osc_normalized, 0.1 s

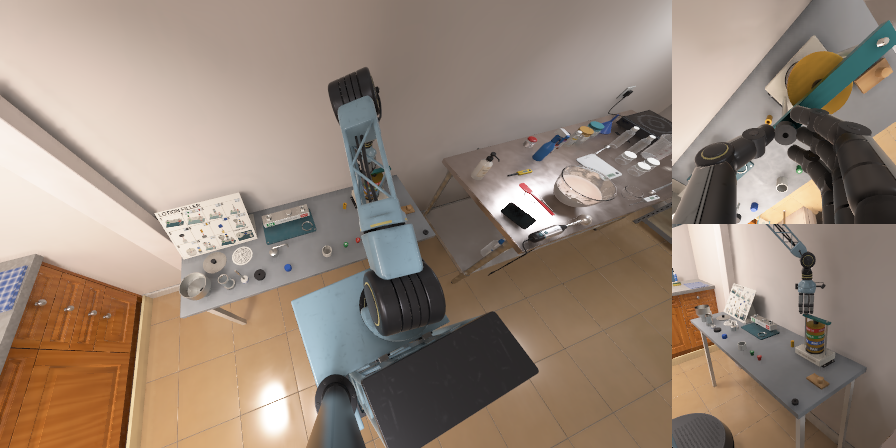R 789 -317 286, 1 0 -100, -79 -61 0, 27, tips 0 -24 176, 30 17 177, 0 26 179, -30 17 177. Camera 4 176 1201, 48 -20 -85, -39 -92 0

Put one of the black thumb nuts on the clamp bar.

[0.003, -0.001, -0.001, 0.001, -0.003, -0.278, 0.85, 0.000, 0.000, 0.000, 0.000, 0.000, 0.000, 0.000, 0.000, 0.000, 0.000, 0.000, 0.000]
